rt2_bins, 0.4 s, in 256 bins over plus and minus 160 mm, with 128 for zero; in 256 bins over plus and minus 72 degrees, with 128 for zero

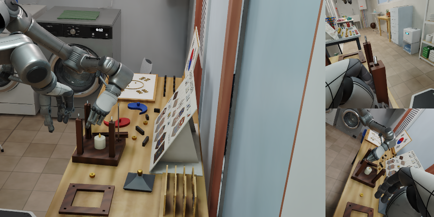R 482 -353 301, 1 0 -100, 27 96 0, 45, tips 14 20 134, 26 81 135, 7 81 135, -11 43 71. L 466 62 89, -46 -3 -89, 1 100 -4, 3, tips 16 -37 134, 17 -65 135, 7 -48 69, -11 -46 61. Base. Camera 848 -1397 842, -6 91 -41, 100 9 4

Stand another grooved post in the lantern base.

0 128 128 128 128 128 128 143 128 128 128 128 128 128 128 128 128 128 128 128 128 131 127 131 127 129 255 128 128 128 128 128 128 128 128 128 128 128 128 128 128 128
